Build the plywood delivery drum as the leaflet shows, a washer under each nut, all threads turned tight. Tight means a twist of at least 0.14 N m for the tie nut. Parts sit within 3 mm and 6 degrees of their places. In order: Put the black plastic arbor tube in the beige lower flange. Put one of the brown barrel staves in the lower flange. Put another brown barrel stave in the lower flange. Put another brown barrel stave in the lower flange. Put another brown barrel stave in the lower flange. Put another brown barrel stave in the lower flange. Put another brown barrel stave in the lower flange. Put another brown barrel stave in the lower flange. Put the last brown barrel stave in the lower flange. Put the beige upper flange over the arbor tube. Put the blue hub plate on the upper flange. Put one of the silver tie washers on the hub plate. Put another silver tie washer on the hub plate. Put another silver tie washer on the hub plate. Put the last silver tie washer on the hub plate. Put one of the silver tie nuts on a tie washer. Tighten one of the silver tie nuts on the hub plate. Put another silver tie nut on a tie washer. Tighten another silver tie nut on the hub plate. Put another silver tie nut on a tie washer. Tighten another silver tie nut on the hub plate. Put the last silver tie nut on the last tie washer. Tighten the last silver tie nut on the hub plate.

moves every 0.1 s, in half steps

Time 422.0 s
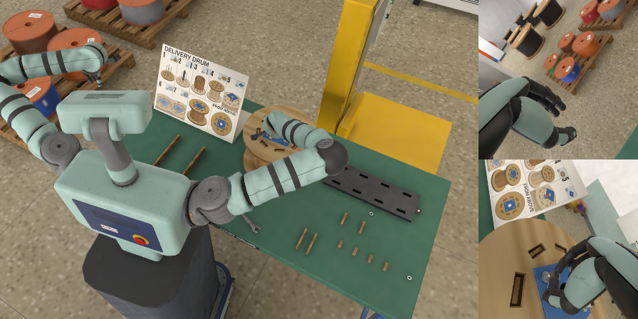C555 R522769467509599506488496599003t515528590i516549592m505538553e553691384 L366734498500600500574500432027t513480604i518441605m503441605e317687448

R496502500505500494500
R499502502
hold
hold
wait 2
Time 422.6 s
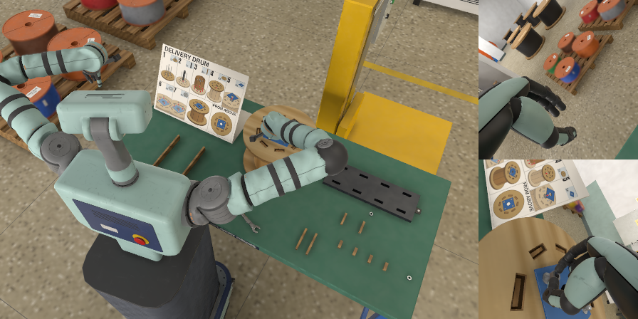C555 R522770467510599507488494599003t515528590i516549592m505538553e553692384 L366734498500600500574500432027t513480604i518441605m503441605e317687448

R499498497
R497498496
hold
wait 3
R501496498
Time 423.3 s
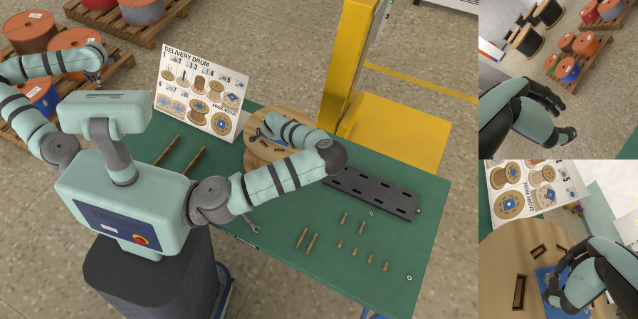C555 R522770467510599507488494599003t515528590i516549592m505538553e553692384 L366734498500600500574500432027t513480604i518441605m503441605e317687448

R502498501
hold
R500500500
R500500500
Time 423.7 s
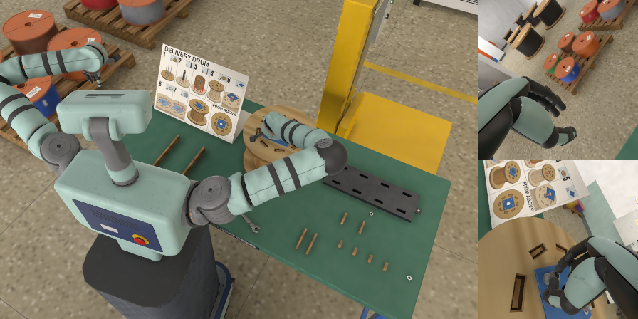C555 R522771468510599507488494599003t515528590i516549592m505538553e553693385 L366734498500600500574500432027t513480604i518441605m503441605e317687448

hold
R501500498
hold
R499500497
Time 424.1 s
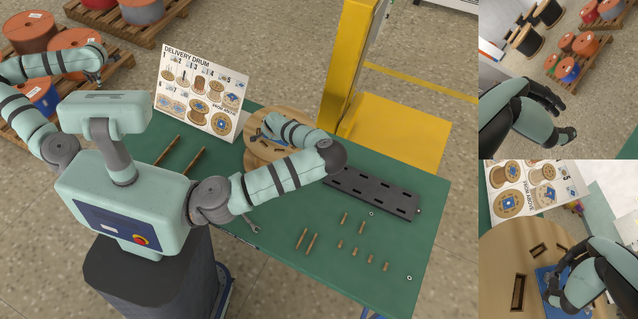C555 R522771468510599507488494599003t515528590i516549592m505538553e553693385 L366734498500600500574500432027t513480604i518441605m503441605e317687448

R499500497
R499502497
R499502497
R499502497t500505499i501493496m500500499
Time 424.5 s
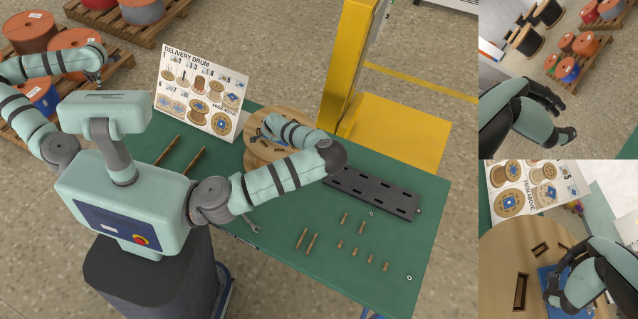C555 R522772468510599507488494599003t515528590i516549592m505538553e553693385 L366734498500600500574500432027t513480604i518441605m503441605e317687448

hold
R499500497
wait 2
R499500497497522505500t500508496i501491494m500500501
R500500496495548511500t500510495i502489493
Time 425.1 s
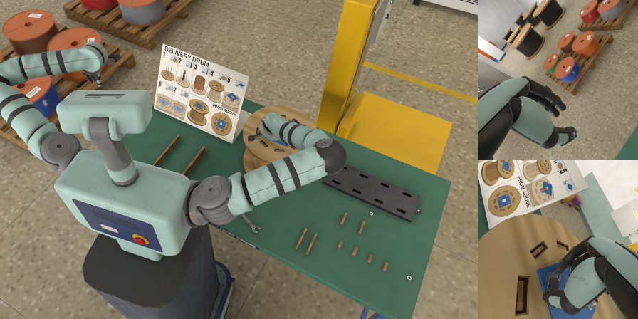C555 R522772468509599506495495600003t515528590i515549591m505538552e553694386 L366734498500600500574500432027t513480604i518441605m503441605e317687448

R500500496495568511500t501511495e487500534
R500498496497584510500t501512495i503487493
R498498495500596509500m500500499
R497498496501604507500t501512494i503487492
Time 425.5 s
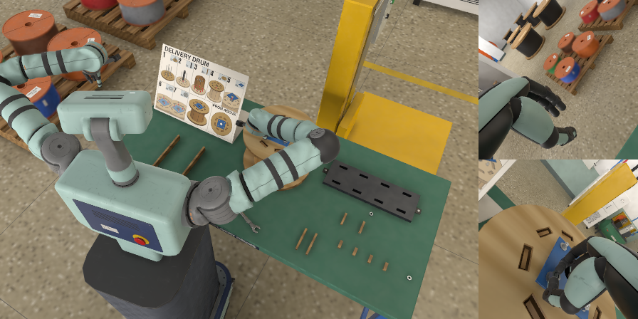C555 R522772467501600500562499579003t515528591i515549591m505538553e550694394 L366734498500600500574500432027t513480604i518441605m503441605e317688448

R497500496502608505500i503487492
R496500498502610501500t500511495i502488493
R496498498500612500500t500510495i502489494
R496498500498612499500i501490494
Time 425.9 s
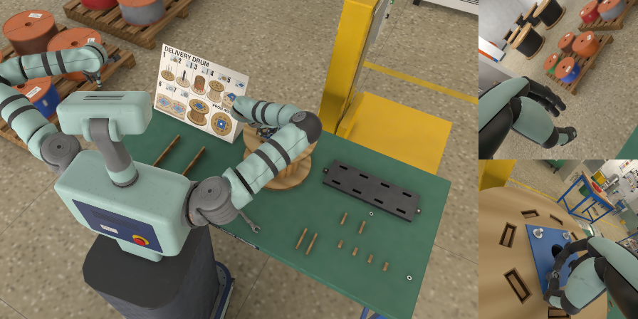C555 R522772467500600501600500506002t513528591i521547591m505538552e540695410 L366734498500600501574500432027t513480604i518441605m503441605e317688448

R496498500498612499500t501509496
R498498499500614500500t503508496i497492495
R497498496500612500500
R496498498500612500500
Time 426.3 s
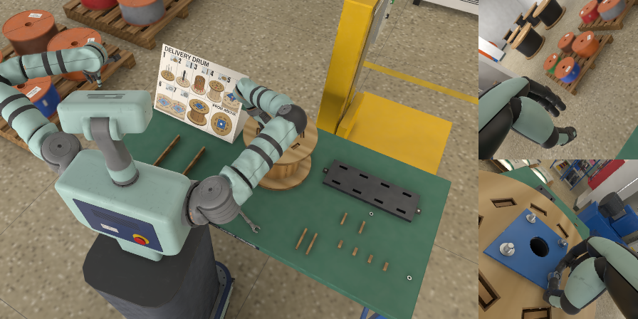C555 R521773467500600500570500428003t515528590i515549591m505538552e532700421 L366734498500600500573500432027t513480604i518441605m503441605e317688448

R496498498500612500500
R497498501500612500500
R497498501503612499500e510552498
R499498502503612499500
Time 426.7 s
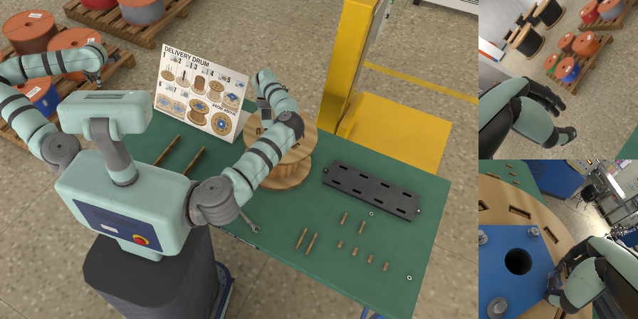C555 R521773467501600501491501400003t516528590i515549591m505538552e532709423 L366734498500600500573500432027t513480604i518441605m503441605e317687448

R500498500500612500500
R500498500500610500500
R502500501502610501500
R503498499502612501500
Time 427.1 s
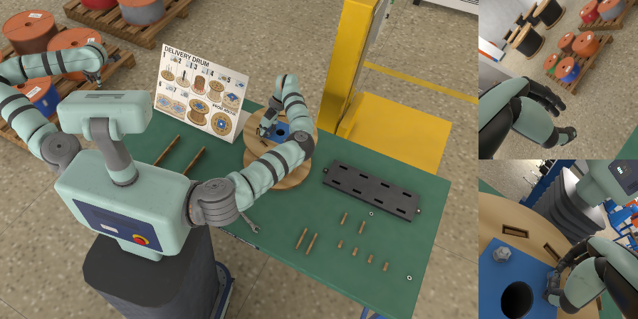C555 R521773468501600500419501441003t516528590i515549591m505538552e540721414 L366734498500600500574500432027t513480604i518441605m503441605e317687448

R503498499502612501500e545576422
R503498499502612501500
R504498497502612501500
R504498497502612501500
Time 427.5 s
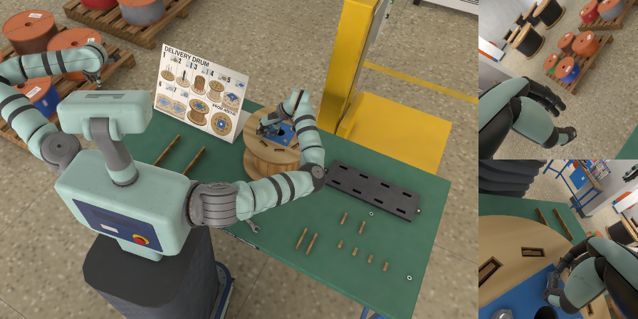C555 R521773468501600499403501523003t516528590i515549591m505538552e548736396 L366734498500600500574500432027t513480604i518441605m503441605e317687448

R504498497502612501500
R505498496503612499500
R503498495503612499500e501544442
R502498496504604502500t499507497i501492496
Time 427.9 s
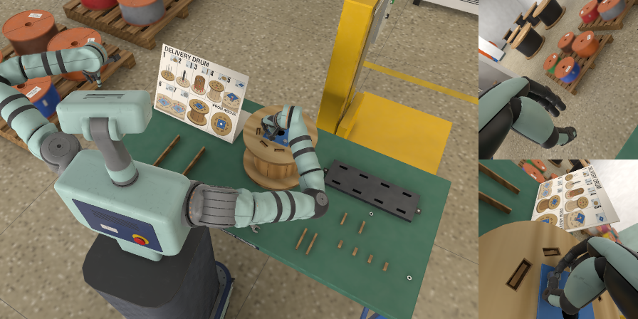C555 R522773468501600499454501589003t516528590i515549591m505538552e550746381 L366735498500600500574500432027t513480604i518441605m503441605e317687448

R500498496504562502500t500502499i501497499
Rt500499500i500501500
Rt500498500i500501500
Rt500498500i500502500
Rt500497500i500502500
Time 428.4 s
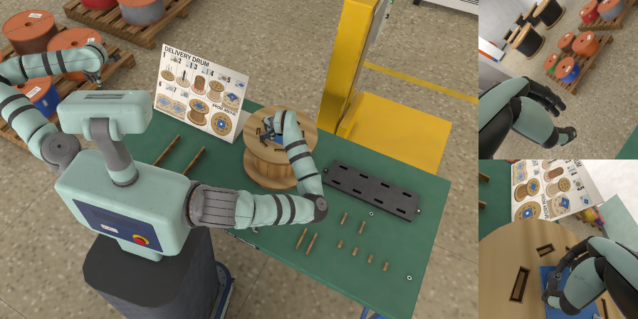C555 R522773468500600500470500595006t516526590i515551592m505538552e550749378 L366734498500600500573500432027t513480604i518441605m503441605e317687448

Rt500497500i500503500
Rt500498500
Ri500503500m500499504
R500496500500486500500t499499500i499503500m500499505
R500496500500468500500m500500505
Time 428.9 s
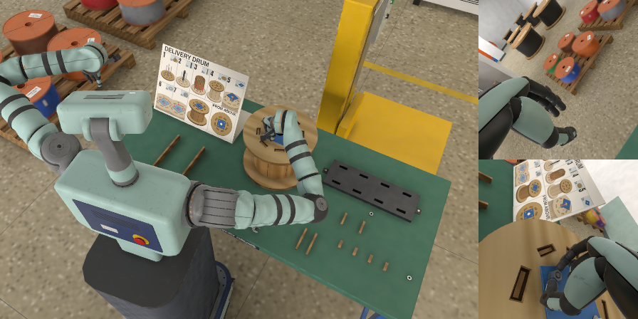C555 R522773468500600500466500594010t515524590i515555592m505537555e550749379 L366734498500600500574500432027t513480604i518441605m503441605e317687448

R498496499500438500500t499499500m500500505
R498498499500408500500m500500505
R498498499500394500500
R498496499500392500500
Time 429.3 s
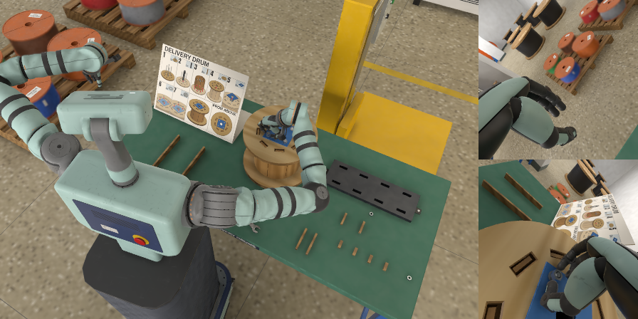C555 R522773468500600500417500556011t515523590i514556592m505537561e551742386 L366734498500600500574500432027t513480604i518441605m503441605e317687448

R496494498500392500500m500500501
R496494498500390500500m500500501
R496496498499390497500
R497496496499392497500
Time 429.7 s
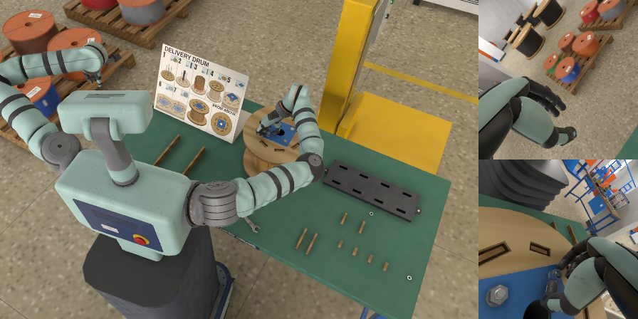C555 R521773468500600501403500475011t515523590i514556592m505536562e546729404 L367734498500600500574500432027t513480604i518441605m503441605e317687448

R497494496499392497500
R498494495499392497500
R498496495499392497500
R500496496499390497500
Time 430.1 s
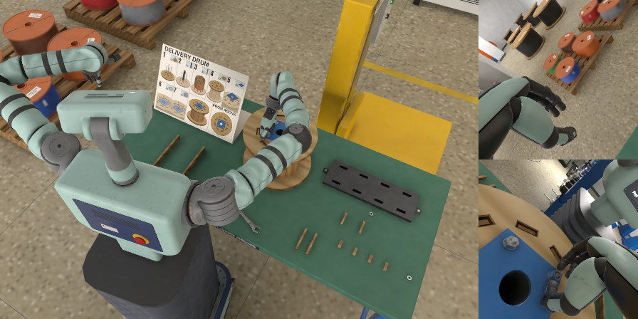C555 R521773468499600501444500417011t515523590i514556592m505536562e536715419 L366734498500600500574500432027t513480604i518441605m503441605e317687448

R501496494499390497500
R501498494499390497500
R503498495500390496500e485462508
R503498495500390496500
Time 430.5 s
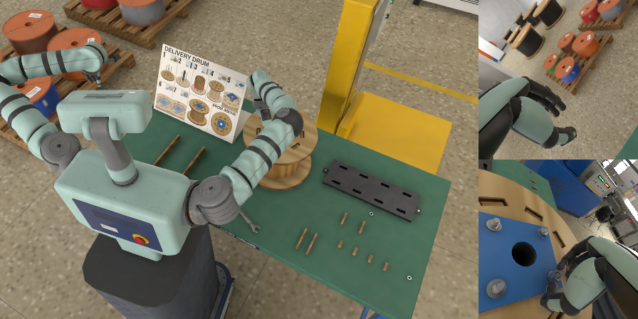C555 R521773467499600500524500403011t515523590i514556592m505536562e531705423 L366735498500600500574500432027t513480604i518441605m503441605e317687448

R502498496501392498500
R502498496500392500500
R502496496498392499500e524472472
R504496497500394500500
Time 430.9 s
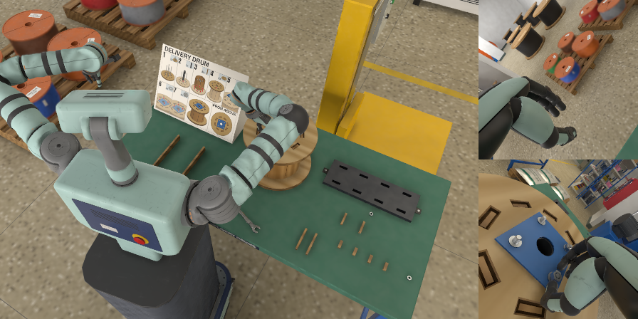C555 R521773467500600500589500454011t515523590i514556592m505536562e534697418 L366735498500600500574500432027t513480604i518441605m503441605e317687448

R504498497500394500500
R503498499500392500500t500502500i500498500
R503498499500394500500t500503499i501496498
R501496498502400501500t500501500i500498500
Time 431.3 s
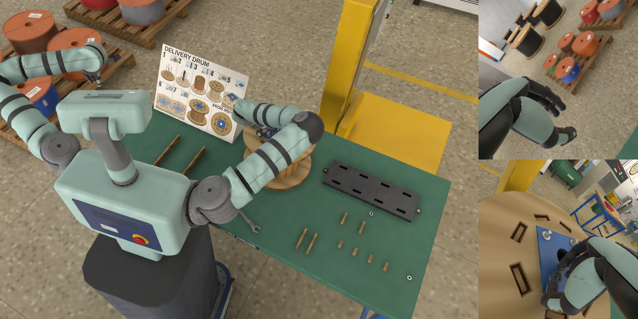C555 R522773467501600500590499544009t515524590i515555591m505536562e543693407 L366734498500600500574500432027t513480604i518441605m503441605e317687448

R502498496501436503500t500504500i501495500
hold
Ri500496500
R500498500500508500500t500502500
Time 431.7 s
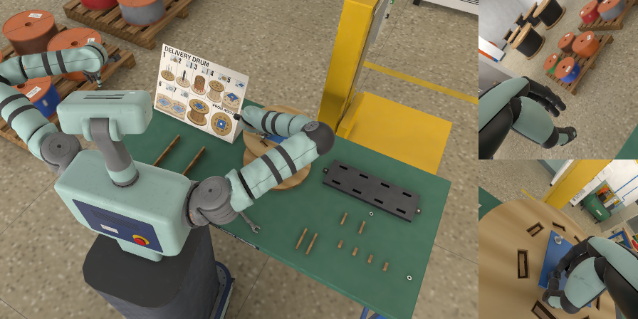C555 R522773467500600500573500568004t515527590i515551592m505536562e547693400 L367734498500600500574500432027t513480604i518441605m503441605e317687448

R500496500500544500500t501505497i501493496m500500499
R501496498502586501500t502514492i503486491m500500497
R499498497500606500500t503520487i504482486
R496498498500612500500t503518489i504483489m500500497
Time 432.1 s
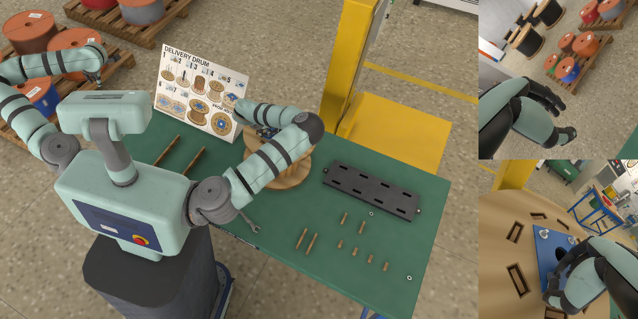C555 R522773467500600500598500520003t515527590i516549591m505537560e540694410 L366734498500600500574500432027t513480604i518441605m503441605e317687448

R497498501501614498500t502519489m500500497
R497498501501614498500t502517490i503484490e462532548
R498498499500612500500t502515491i503485491m500500497
R500500500500612500500t502512493i503488493
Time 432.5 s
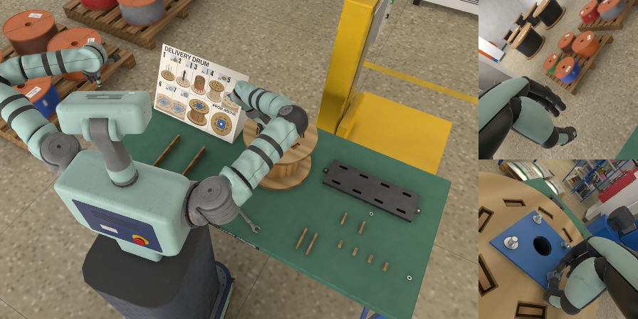C555 R521773467500600500579500439002t515528590i516549592m505537557e532700421 L366735498500600500573500432027t513480604i518441605m503441605e317688448

R499500502500614500500t501510494i502490494m500500497
R499500502502614501500t501508496i502491495
R499500502502612501500t501506497i502492496
R502500501500612500500i501492496m500501499e517554489
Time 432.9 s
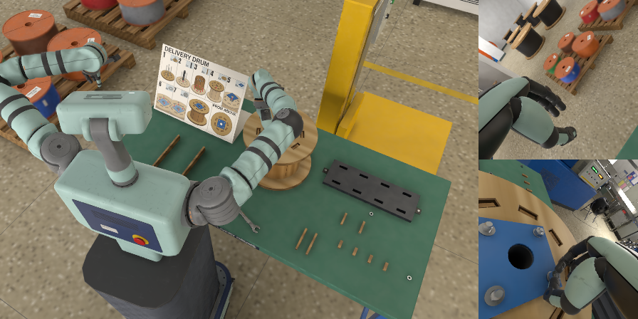C555 R521772467500600500505500400002t515528590i516550592m505537554e531708423 L366734498500600501573500432027t513480604i518441605m503441605e317688448

R502500501500614500500m500501499
R502500501500614500500
R503500499500612500500
R503500499502612501500
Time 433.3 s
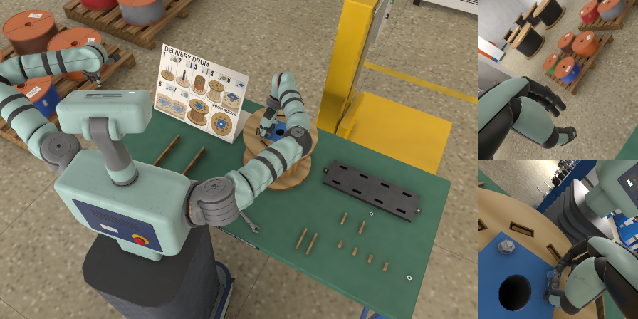C555 R521773468501600500436501423003t515528590i516549592m505538553e539720415 L366734498500600500574500432027t513480604i518441605m503441605e317687448

R501498498502614501500t500507497i501491495
R502498496501614503500e541574415
R504498497501614503500
R504498497501614503500
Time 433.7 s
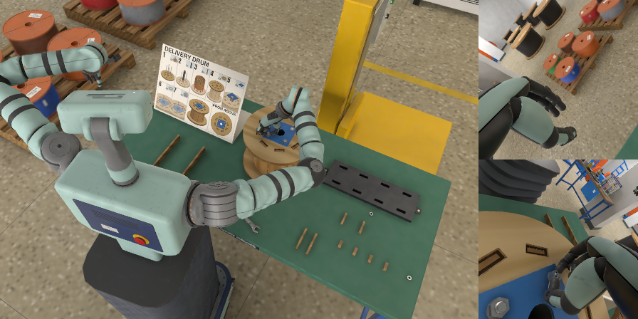C555 R521773468502600500400502509002t514528590i515548591m505538553e548735397 L366734498500600500574500432027t513480604i518441605m503441605e317687448

R502498496501614503500
R502498496502614501500e506554427
R502498496504614502500
R502496496504608502500t502506498i501494497
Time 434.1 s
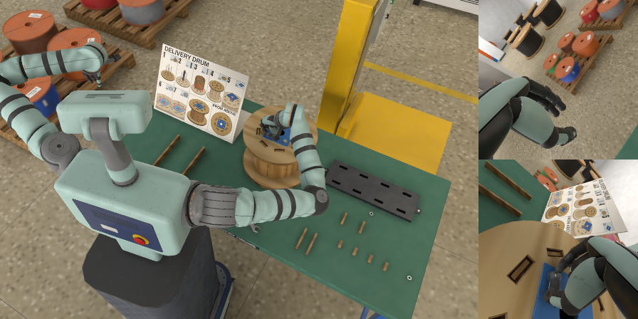C555 R522773468502600499443501582003t514528590i515548591m505538553e550746381 L366734498500600500574500432027t513480604i518441605m503441605e317687448

R501496498503568504500t501502499i501497499
Rt500499500i500500499
R499498497500504500500i500501500
R499498497t500498500i500502500
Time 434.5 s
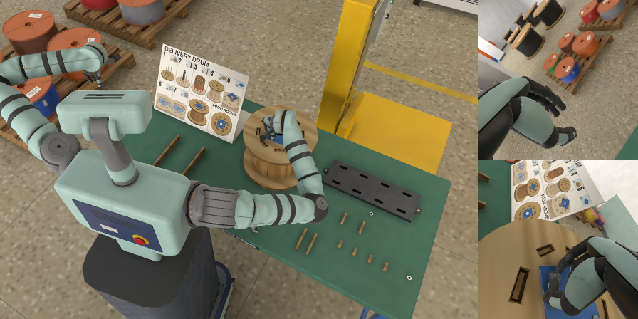C555 R522773468500600500470500595004t514527590i515549592m505538553e550748378 L366734498500600500573500432027t513480604i518441605m503441605e317687448

Rt500498500i500502500
Rt499495501i499506500m500500501
Rt500495500m500499504
Rt500498500m500499506
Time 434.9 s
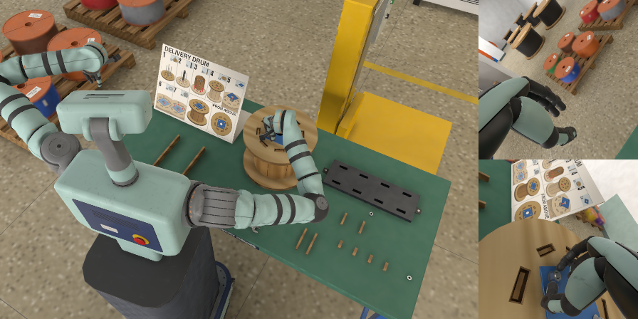C555 R522773468500600500470500595012t513521590i514555592m505537555e550748378 L366734498500600500573500432027t513480604i518441605m503441605e317687448

R499496497500492500500t501500500m500499506
R498496499500478500500m500500505
R500498500500454500500
R498498499500418500500m500500502
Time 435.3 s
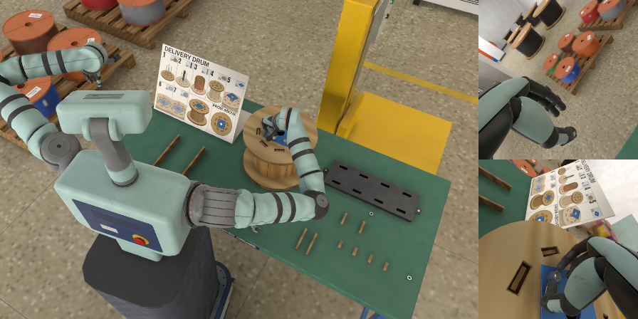C555 R522773468501600500445501583012t514522591i514556592m505536561e550747380 L366734498500600500574500432027t513480604i518441605m503441605e317687448

R498498499500394500500
R498498499500388500500m500500501
R498496499500386500500
R496494498500386500500
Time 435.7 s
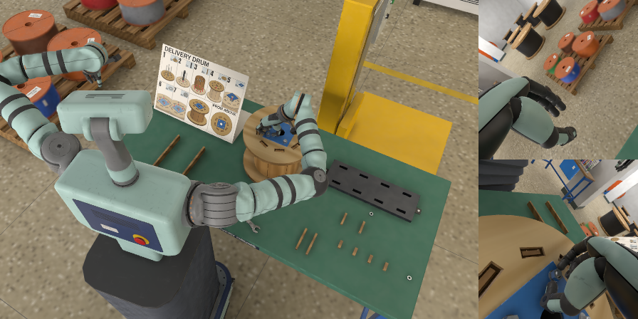C555 R522773468500600501401500512012t514522591i514556592m505536562e550737393 L367734498500600500574500432027t513480604i518441605m503441605e317687448

R495494497498386499500
R497494496498386499500
R497494496499386497500
R497496496499386497500
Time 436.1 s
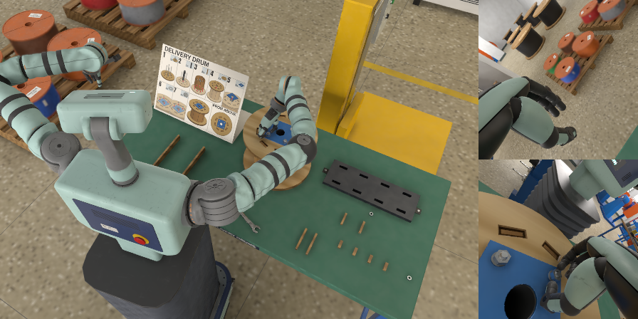C555 R521773468500600501427500432012t514522591i514556592m505536562e541722412 L366734498500600500574500432027t513480604i518441605m503441605e317687448

R498496495499386497500
R500494496499386497500
R503496495499386497500
R501498494500384496500e475458519
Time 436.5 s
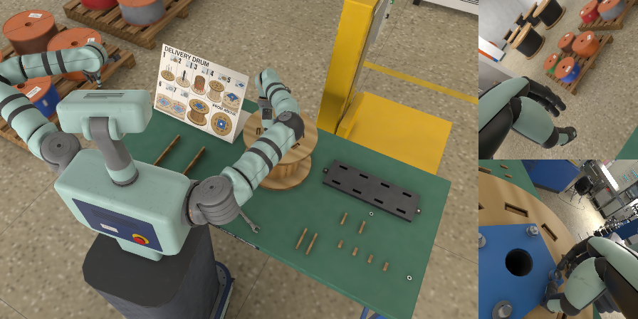C555 R521773467499600501505501400012t514522591i514556592m505536562e532709423 L366735498500600500574500432027t513480604i518441605m503441605e317687448

R501498494500384496500
R503498495499386497500
R502496496498386499500
R504496497500386500500
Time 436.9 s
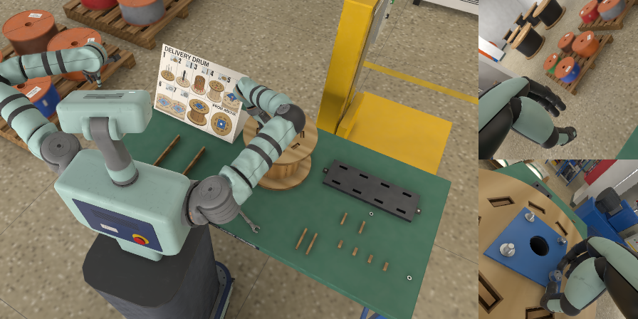C555 R521773467500600500581500441012t514522591i514556592m505536562e531700422 L366734498500600500574500432027t513480604i518441605m503441605e317687448

R504498497500388500500e532476465
R504498497500388500500
R504498497500388500500
R501496498500388500500
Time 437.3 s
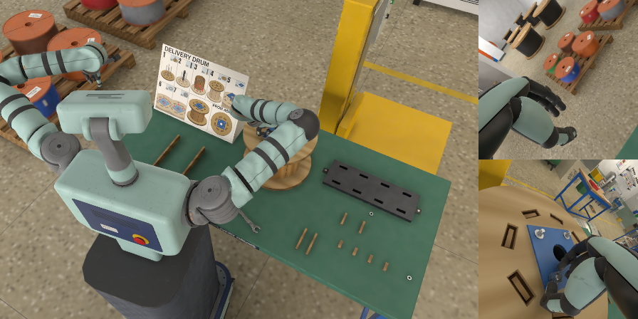C555 R522773467501600499597499525012t514522591i514556592m505536562e539695412 L366734498500600500574500432027t513480604i518441605m503441605e317687448

R501498498502388501500t500501499i500498499
R503498499501388503500t500506498i501494498m500500499
R504498497499412502500t500504500i500495500m500501500
R504496497502458501500t500504501i500496501
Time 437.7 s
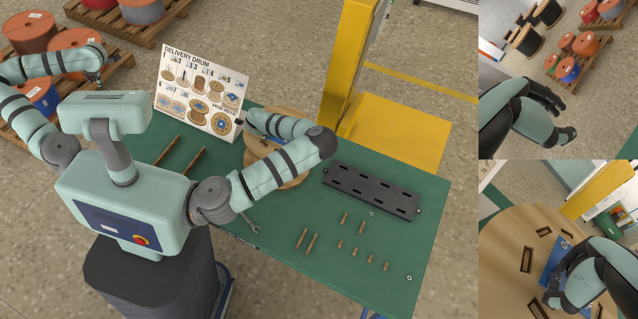C555 R522773467501600500556500583006t514526590i515552591m505537562e549694397 L366734498500600500574500432027t513480604i518441605m503441605e317687448

Ri500497501m500500501
hold
R500498500500524500500t501501498i501496498
R501498498500564500500t501510494i502488493m500500498
